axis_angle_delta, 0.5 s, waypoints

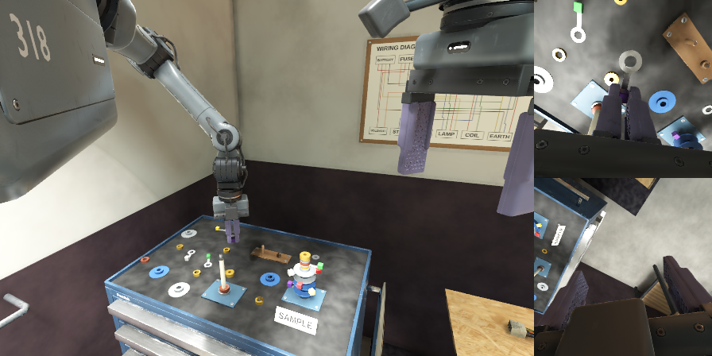R 386 -64 455, 0 0 -100, 0 -100 0, 94. L 264 469 116, 0 0 -100, 99 -15 0, 11. Base. Camera 149 -244 542, 28 90 -33, 95 -31 -3

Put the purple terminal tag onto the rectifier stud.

right position: 0.0 0.0 0.0
left position: -5.2 -4.8 2.7; rotation: 0.00 0.00 -1.00 54.9; gripper: 0.0
base: 0.0 0.0 0.0
